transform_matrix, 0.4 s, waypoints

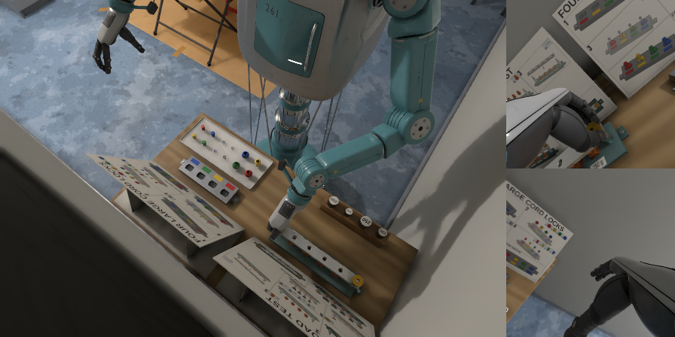R 397 -369 341, 0 0 -100, 99 -17 0, 96, tips 15 -12 123, 21 106 124, 4 106 125. L 457 246 88, -1 0 -100, -100 -4 1, 17, tips 21 -29 123, 24 -58 125, 6 -64 125. Base. Camera 715 366 974, -36 -30 -88, -61 79 -1
right matrix: 0.170 0.985 0.001 0.397 0.985 -0.170 0.001 -0.369 0.001 0.001 -1.000 0.341; gripper: 0.096; thumb: 0.015 -0.012 0.123; index: 0.021 0.106 0.124; middle: 0.004 0.106 0.125
left matrix: 0.038 -0.999 -0.007 0.457 -0.999 -0.038 0.000 0.246 -0.001 0.007 -1.000 0.088; gripper: 0.017; thumb: 0.021 -0.029 0.123; index: 0.024 -0.058 0.125; middle: 0.006 -0.064 0.125
base: 0.000 0.000 0.000

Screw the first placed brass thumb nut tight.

right matrix: 0.168 0.986 0.002 0.397 0.986 -0.168 0.000 -0.368 0.001 0.002 -1.000 0.341
left matrix: -0.632 -0.775 -0.011 0.456 -0.775 0.632 0.002 0.250 0.005 0.009 -1.000 0.088; gripper: 0.000; thumb: 0.017 -0.043 0.120; index: 0.022 -0.051 0.123; middle: 0.006 -0.055 0.122
